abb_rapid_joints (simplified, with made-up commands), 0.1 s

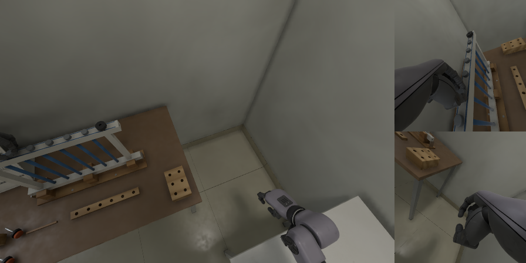R joints -36 23 134 21 -58 -6, 289 -291 106, 0 0 -100, 94 35 0, 7, tips 16 31 108, 22 62 110, 5 44 74, -11 40 66, -27 38 59. L joints 28 63 85 90 -87 -44, 500 548 359, 4 -2 -100, -70 71 -4, 10, tips 15 -33 124, 21 -58 125, 5 -59 125, -12 -43 56, -28 -41 51. Torso joints 477. Base. Head -6 60. Camera 227 -7 854, 50 -6 -86, -11 -99 0
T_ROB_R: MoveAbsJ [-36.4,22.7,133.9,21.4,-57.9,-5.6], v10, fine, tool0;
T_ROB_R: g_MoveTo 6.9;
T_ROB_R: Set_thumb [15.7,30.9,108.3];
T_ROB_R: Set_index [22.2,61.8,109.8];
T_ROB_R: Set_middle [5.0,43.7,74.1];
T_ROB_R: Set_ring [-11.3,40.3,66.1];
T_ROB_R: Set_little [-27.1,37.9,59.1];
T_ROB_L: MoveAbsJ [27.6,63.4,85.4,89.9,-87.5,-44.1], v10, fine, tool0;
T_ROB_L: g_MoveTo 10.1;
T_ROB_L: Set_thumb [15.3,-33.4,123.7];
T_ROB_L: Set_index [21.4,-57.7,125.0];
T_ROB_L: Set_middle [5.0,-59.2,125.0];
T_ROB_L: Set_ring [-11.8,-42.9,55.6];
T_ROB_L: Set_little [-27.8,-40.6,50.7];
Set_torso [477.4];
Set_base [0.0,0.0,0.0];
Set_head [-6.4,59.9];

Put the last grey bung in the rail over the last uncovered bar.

T_ROB_R: MoveAbsJ [-36.7,22.9,134.1,21.4,-57.8,-5.4], v20, fine, tool0;
T_ROB_R: Set_thumb [15.8,30.9,108.3];
T_ROB_R: Set_index [21.7,61.2,109.8];
T_ROB_R: Set_middle [5.0,43.9,73.5];
T_ROB_R: Set_ring [-11.5,40.3,66.2];
T_ROB_R: Set_little [-27.3,37.8,58.6];
T_ROB_L: MoveAbsJ [26.4,63.7,85.3,90.2,-86.8,-44.5], v50, fine, tool0;
T_ROB_L: g_MoveTo 0.0;
T_ROB_L: Set_thumb [17.4,-58.3,113.3];
T_ROB_L: Set_index [20.4,-45.9,120.4];
T_ROB_L: Set_middle [5.0,-43.7,117.2];
T_ROB_L: Set_ring [-11.6,-42.1,56.3];
T_ROB_L: Set_little [-27.5,-39.9,51.4];
Set_base [-0.1,0.1,0.0];
